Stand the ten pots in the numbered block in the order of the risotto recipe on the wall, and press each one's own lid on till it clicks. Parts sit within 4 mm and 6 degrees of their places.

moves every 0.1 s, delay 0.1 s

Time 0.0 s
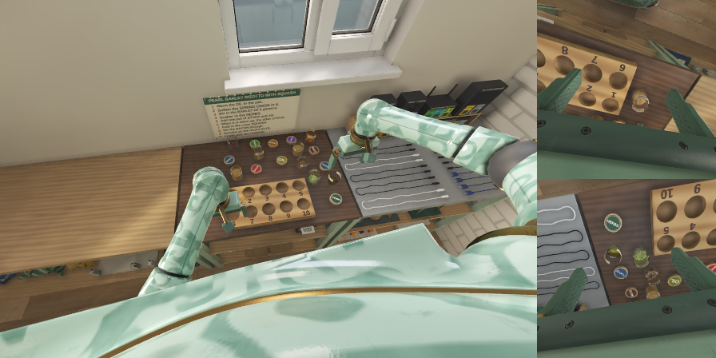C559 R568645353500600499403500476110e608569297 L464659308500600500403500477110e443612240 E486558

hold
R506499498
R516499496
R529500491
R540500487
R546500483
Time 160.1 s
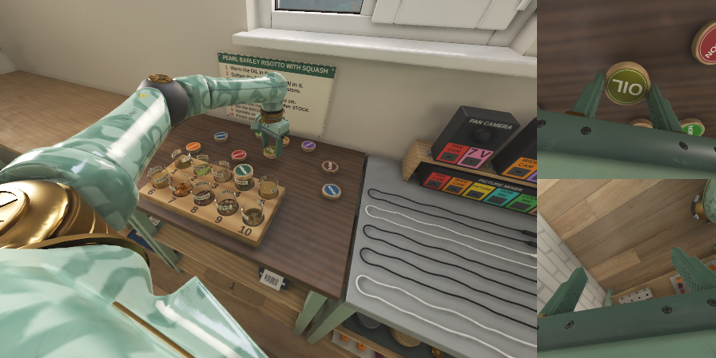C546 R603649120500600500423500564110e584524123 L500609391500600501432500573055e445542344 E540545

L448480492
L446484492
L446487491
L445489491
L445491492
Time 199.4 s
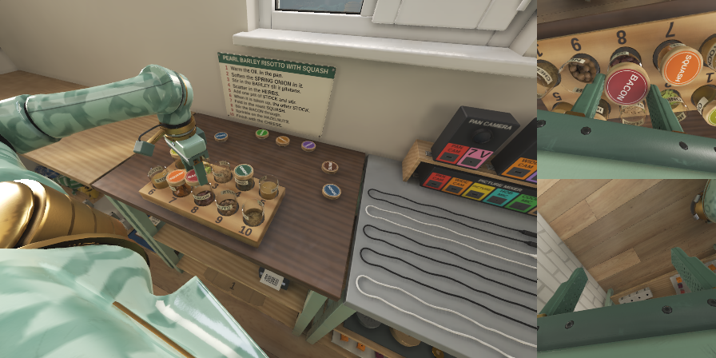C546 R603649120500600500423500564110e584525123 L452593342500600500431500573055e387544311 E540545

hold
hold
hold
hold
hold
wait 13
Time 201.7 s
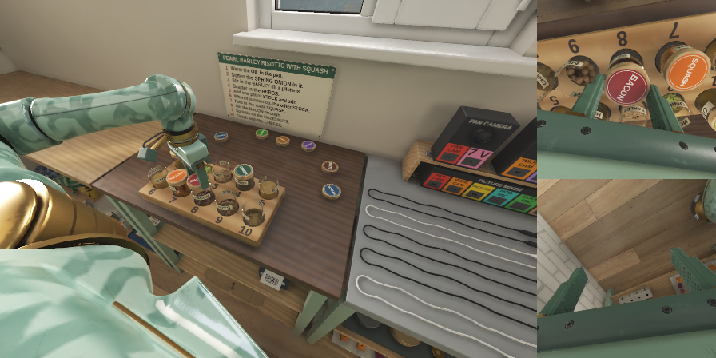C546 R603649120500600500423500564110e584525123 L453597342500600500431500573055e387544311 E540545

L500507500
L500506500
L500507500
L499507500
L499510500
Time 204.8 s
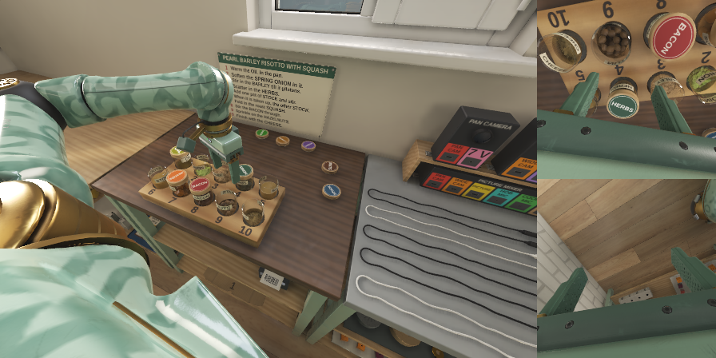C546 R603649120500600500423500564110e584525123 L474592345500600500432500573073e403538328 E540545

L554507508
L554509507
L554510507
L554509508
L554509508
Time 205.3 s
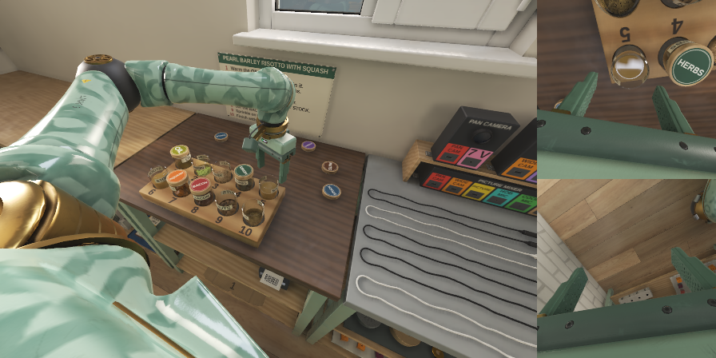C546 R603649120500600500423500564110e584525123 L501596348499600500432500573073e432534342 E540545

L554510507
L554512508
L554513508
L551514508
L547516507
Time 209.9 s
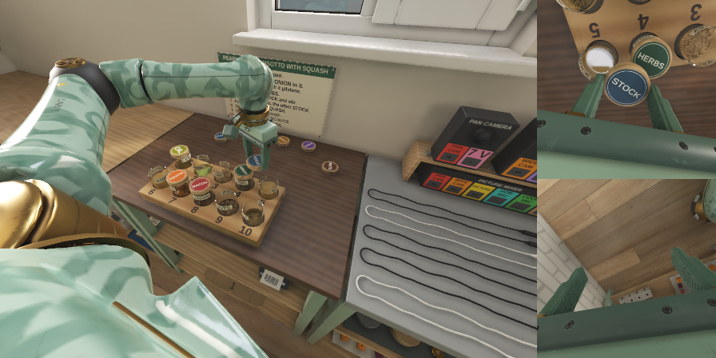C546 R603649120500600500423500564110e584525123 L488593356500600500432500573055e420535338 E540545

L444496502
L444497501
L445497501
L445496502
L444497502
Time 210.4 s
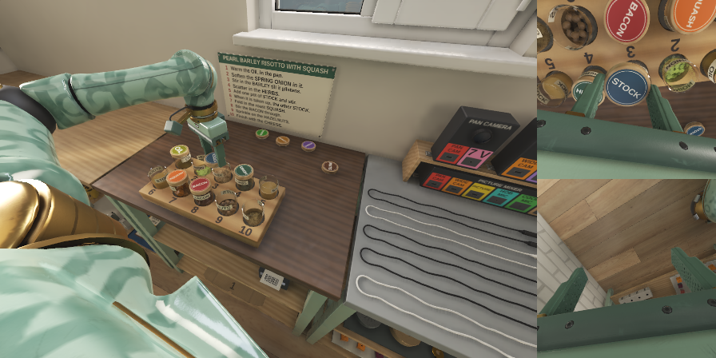C546 R603649120500600500423500564110e584525123 L459590357501600500431500573055e397539323 E540545

L445497501e474512467
L444498501e476513468
L445499502e480512469
L447502502e484510472
L450505501e487510475
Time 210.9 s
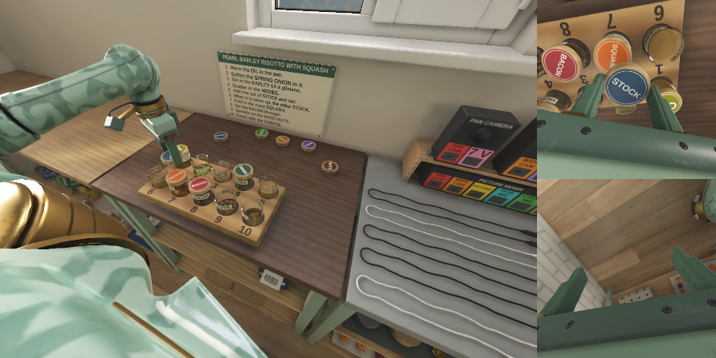C546 R603649120500600500423500564110e584524123 L430589357500600500431500573055e383545305 E540545

Re500500499 L463508501e492510482
L477510501
L489507501
L496502500
hold
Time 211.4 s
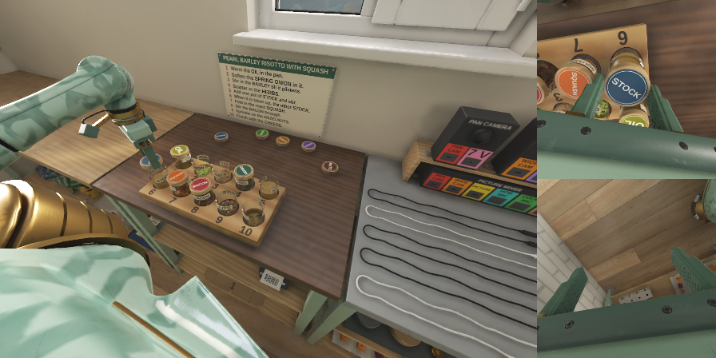C546 R603649120500600500423500564110e584525123 L416593358500600500431500573055e380550297 E540545

hold
L501506500
L501513500
L501515500
L500513500
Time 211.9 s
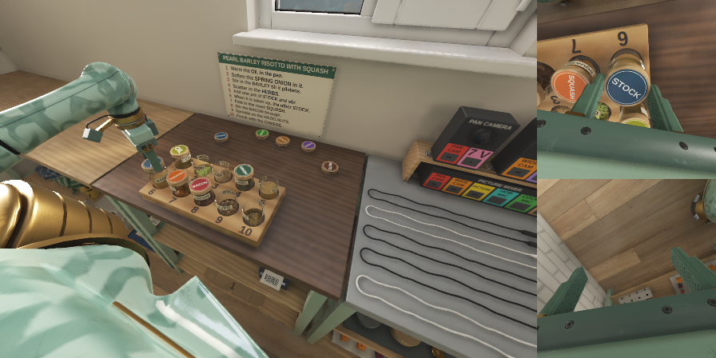C546 R603649120500600500423500564110e584525123 L416596358500600500431500573055e380550297 E540545

L500510500
L500507500
L500506500
L500507499e500505498
L500508500e501506500
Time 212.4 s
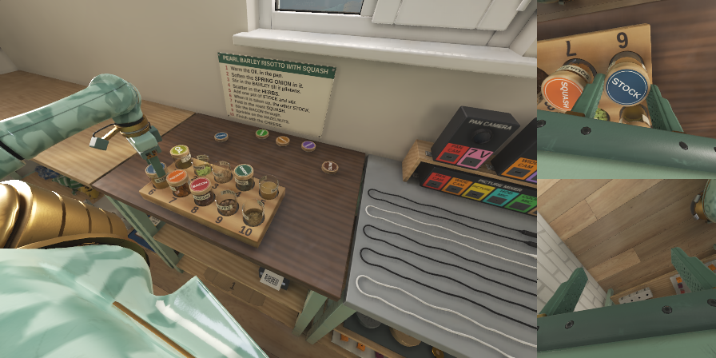C546 R603649120500600500423500564110e584525123 L417601358500600500431500573055e380551296 E540545

L499510500
L499511500
L500509500
L500505500
L500500500
L500495500
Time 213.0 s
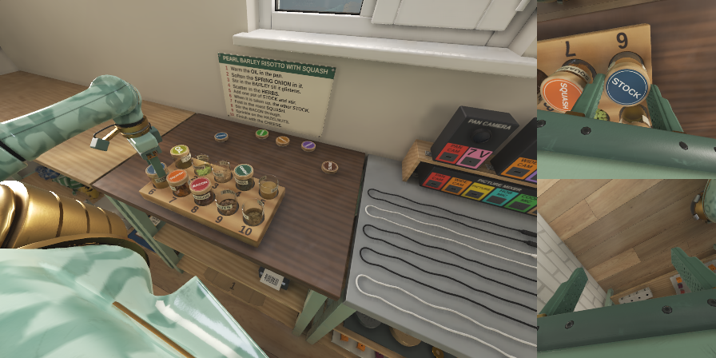C546 R603649120500600500423500564110e584525123 L416601359500600500431499573055e380552297 E540545

L500492500
L500493499
hold
hold
L500502500
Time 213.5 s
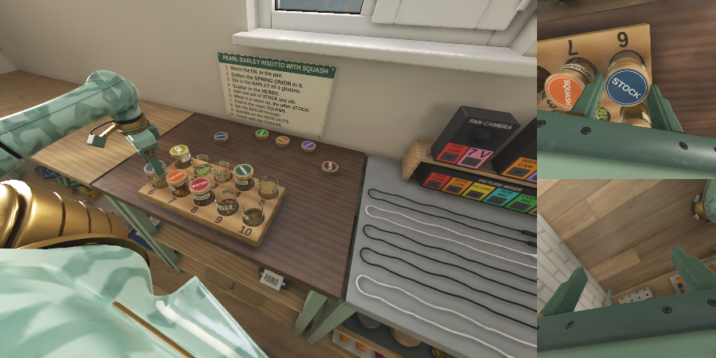C546 R603649120500600500423500564110e584525123 L417599358500600500431500573055e380551296 E540545

L500505500
L500505500
L500503499500500499513
hold
hold
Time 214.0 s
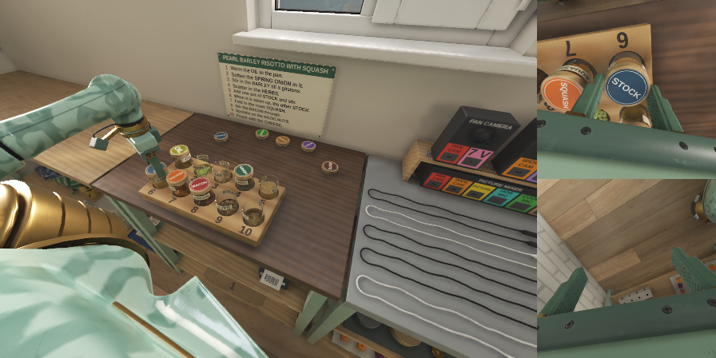C546 R603649120500600500423500564110e584525123 L417601358500600500431500573059e380551296 E540545

hold
L500498500
L502489501
L506480501500501500500e501497504
L519474503501502499500
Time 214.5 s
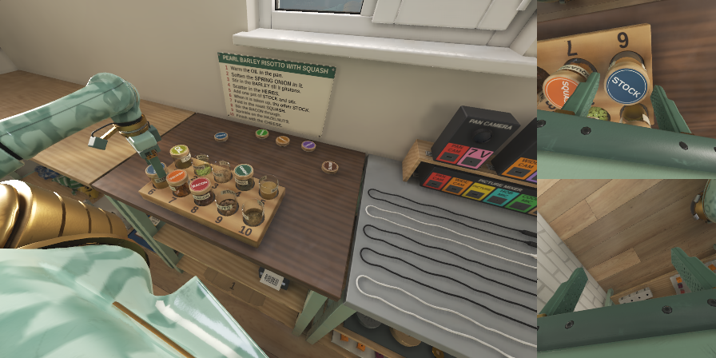C546 R603649120500600500423500564110e584525123 L417599358501600500431500573068e380551296 E540545

L533473506502502498500
L544481508503503497500
L550490510503503497505
L553497510503503496500
L553501510503503496500
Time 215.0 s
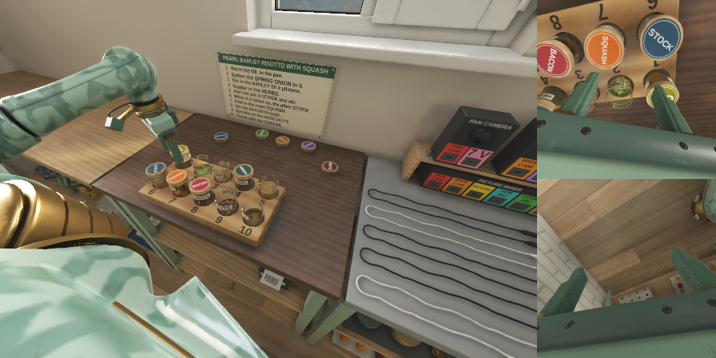C546 R603649120500600500423500564110e584525123 L435589362504600504435500576073e384546307 E540545

L553504510503503496500
L553506510503503496500
L553507510503503496500
L553508510503503496500
L553508510503503496500e532489528
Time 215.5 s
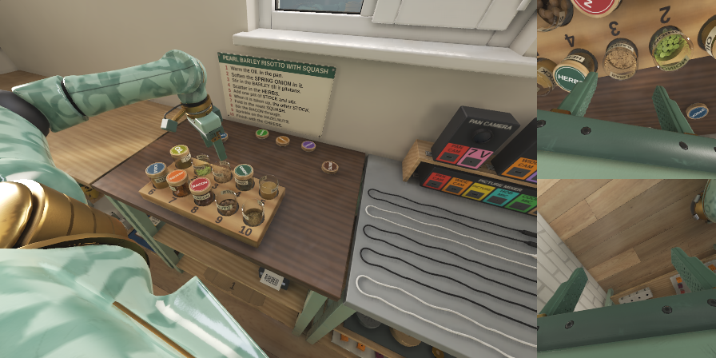C546 R603649120500600500423500564110e584525123 L464591367511599508439500579073e397540323 E540545

L553508510503503496500e534487525
L552507511504502496500e537491523
L553508510504502496500e538495521
L553508510503503496500
L553507511503503496500
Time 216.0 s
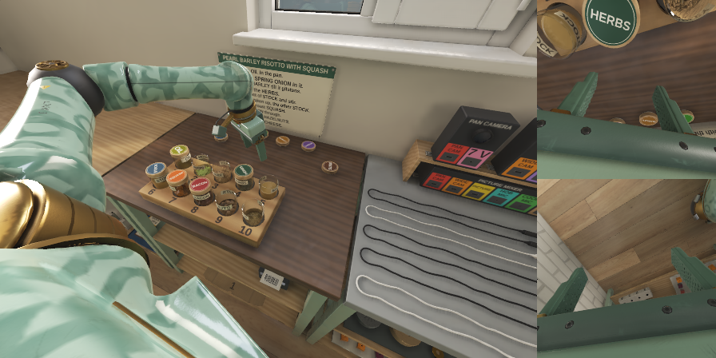C546 R603649120500600500423500564110e584525123 L492596371517598512443500582073e417535336 E540545

L553508511503503496500
L552508510503503495500
L552507510503503495500
L552507510504503496500
L553508511504503496500e548505504
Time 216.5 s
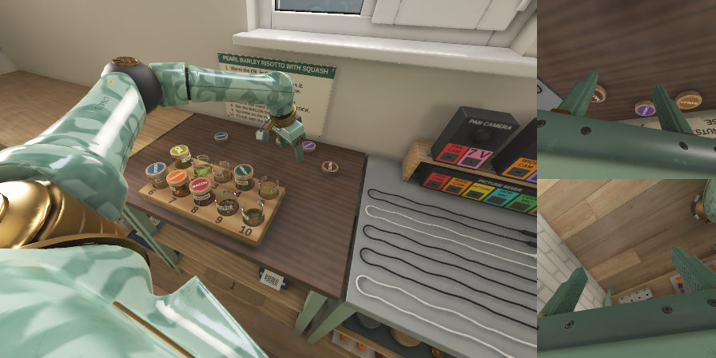C546 R603649120500600500423500564110e584525123 L521601376525596514448501585073e440536344 E540545

L552509511503503496500
L550509510503503496500
L547509509503502496500
L535509508502501497500
L523508506502501498500
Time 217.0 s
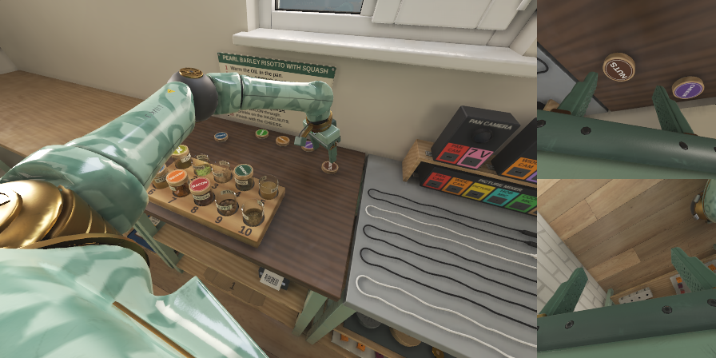C546 R603649120500600500423500564110e584525123 L546606380531594516452501588073e465541343 E540545

L510505504
hold
L499499501
hold
L499500501
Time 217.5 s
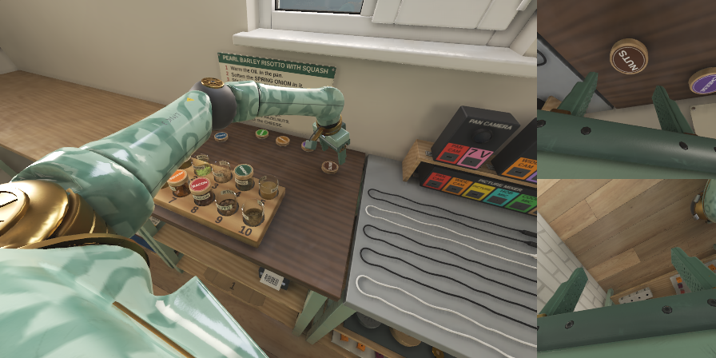C546 R603649120500600500423500564110e584525123 L555609382533593517453500588073e472543342 E540545

L499506500500499500500
L500513500
L500519499
L500523499
L500521500
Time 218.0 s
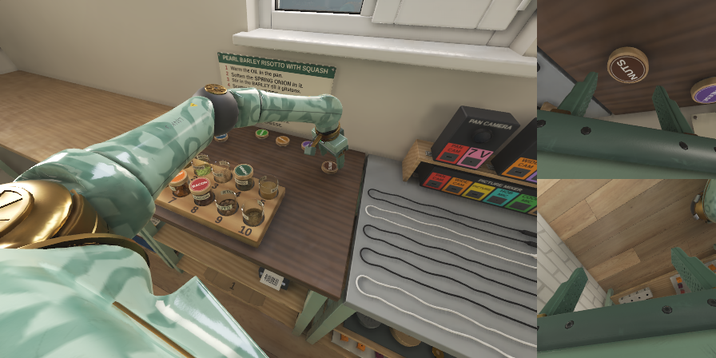C546 R603649120500600500423500564110e584525123 L554614382533593518452500588073e473546341 E540545

L500516500
L500509500
L499505500
L499501500
hold
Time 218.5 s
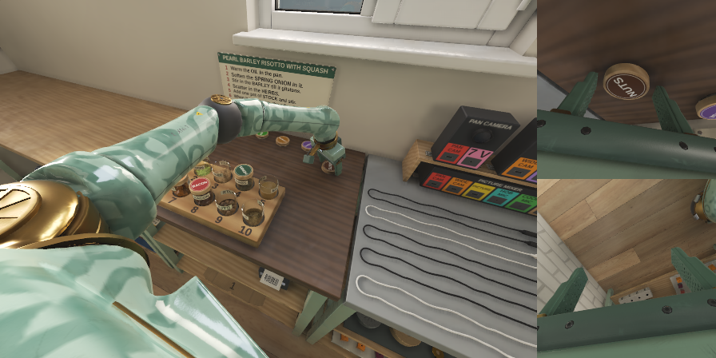C546 R603649120500600500423500564110e584525123 L555621382533593518452500588073e474551340 E540545

hold
L500499500500500500468
hold
hold
hold
hold
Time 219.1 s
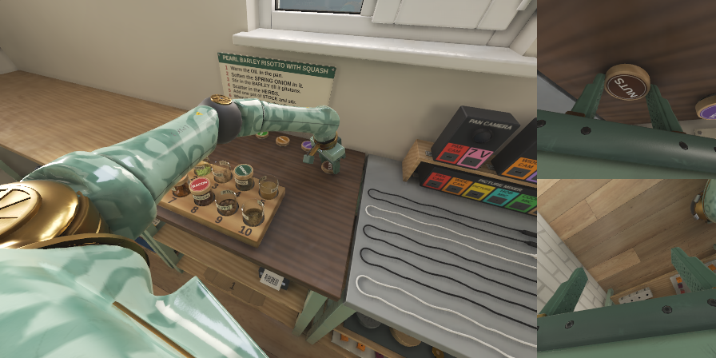C546 R603649120500600500423500564110e584525123 L555621382533593518452500588054e474551340 E540545

hold
L498490499
L495479497500502501500e491484504
L486469491500505501500e478477508
Re503499502 L477466485500508500500e465477509
L468468481500509500500
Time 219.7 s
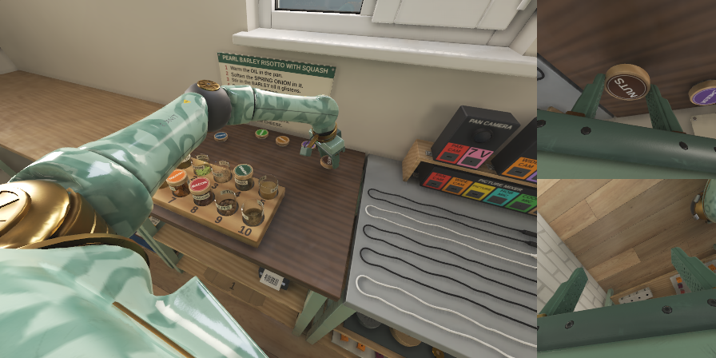C546 R603649120500600500423500564110e583525123 L550612380534593517457499590054e469545342 E540545

L463473478499510500500
L460479475499510501500
L458483474499510501500
L457486474499510501500
L456488473499510500500
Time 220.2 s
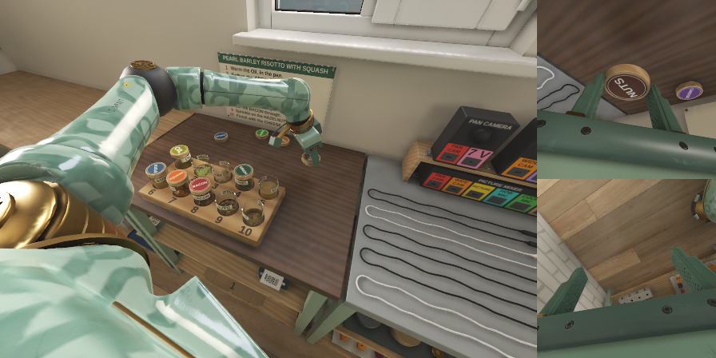C546 R603649120500600500423500564110e584525123 L530599368536593511473499596054e444537344 E540545

L455490473499510500500
L455491473499510500500
L455491473499510501500
L456492473499510501500
L455492473499510501500
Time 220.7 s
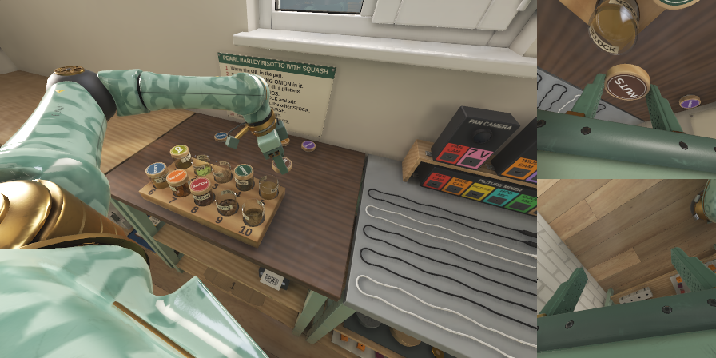C546 R603649120500600500423500564110e584525123 L507594354537593504491499600054e418537337 E540545

L455492473500510500500
L455493473500511500500
L455494474499510501500
L456497475499509501500
L459500476499509500500e469511463
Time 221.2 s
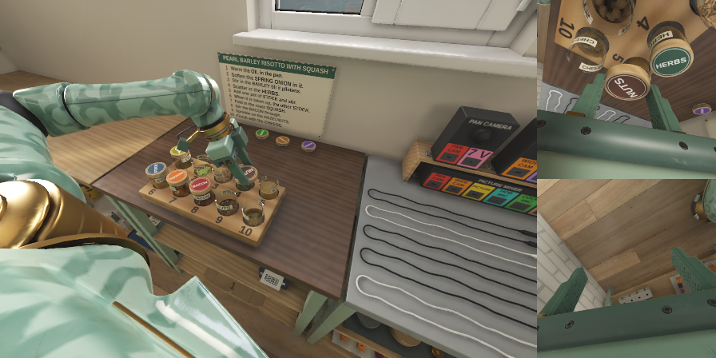C546 R603649120500600500423500564110e584525123 L483590340537593497509499600054e395540321 E540545

L469504482499506500500e477511471
L481507489
L491506495500501501500
hold
hold
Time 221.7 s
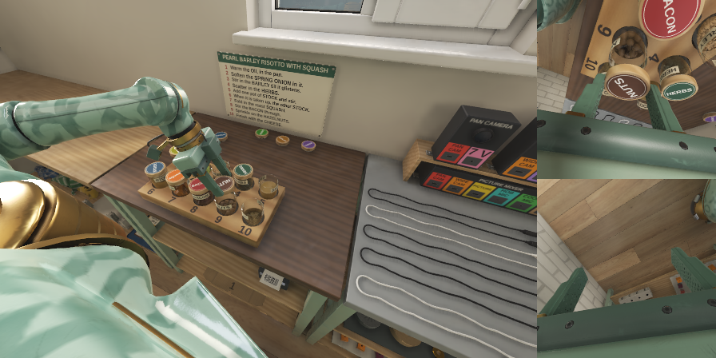C546 R603649120500600500423500564110e584524123 L471592333537593494516500599054e385543308 E540545

hold
L499506499
L499512498
L499514499
L499512500
L499510500
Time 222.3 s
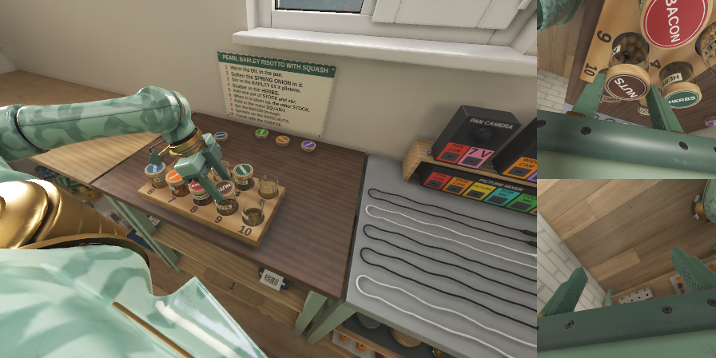C546 R603649120500600500423500564110e584524123 L471596333537593494516500599054e384543307 E540545

L500508500
L500507500
L500507500
L501507500
L501510500
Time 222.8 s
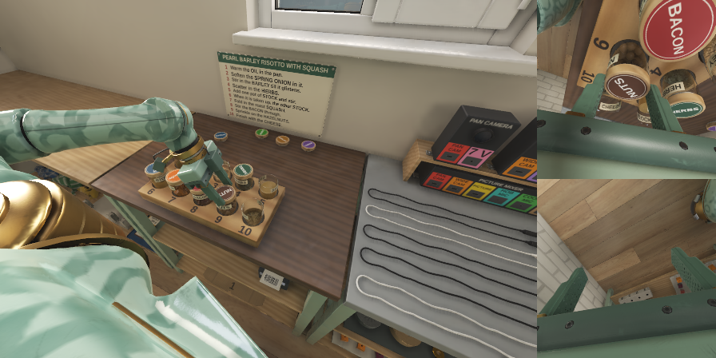C546 R603649120500600500423500564110e584524123 L471600333537593494516500599054e384543307 E540545

hold
hold
L500504500
L499498500
L499494500
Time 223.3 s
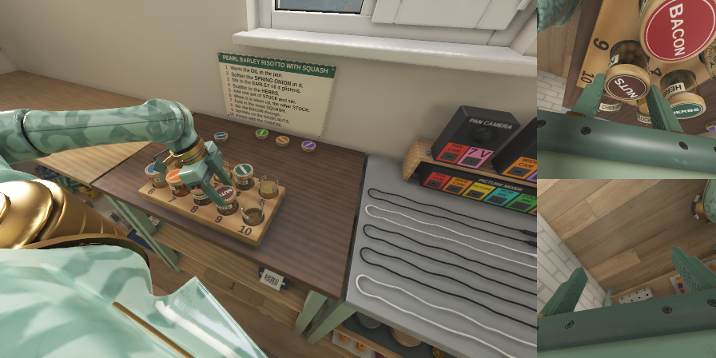C546 R603649120500600500423500564110e584524124 L471600333537593495516499599054e384543308 E540545

L500491500
L500493500
hold
hold
hold
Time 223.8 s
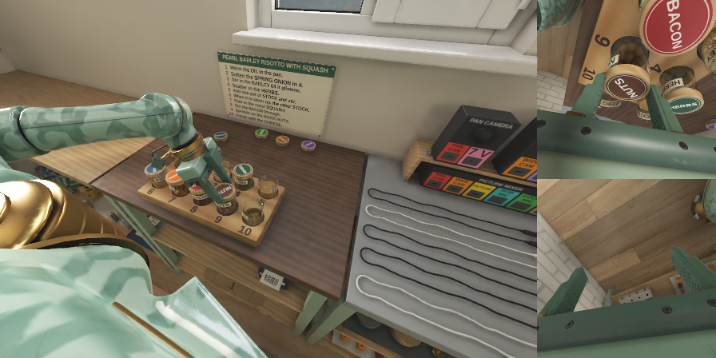C546 R603649120500600500423500564110e584524123 L471598333537593494516500599054e384543307 E540545

hold
hold
hold
hold
hold
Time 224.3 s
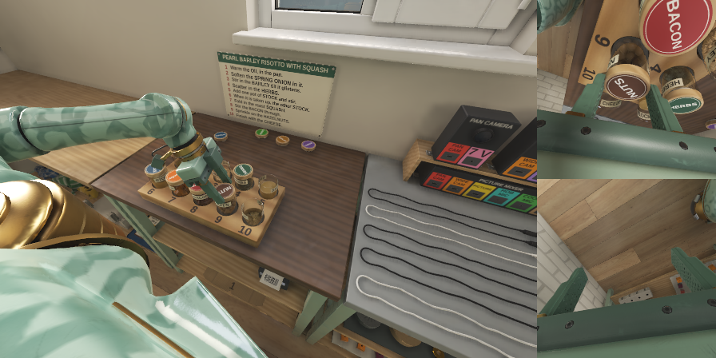C546 R603649119500600500423500564110e584524123 L471598333537593494516500599054e384543307 E540545

hold
hold
hold
hold
hold
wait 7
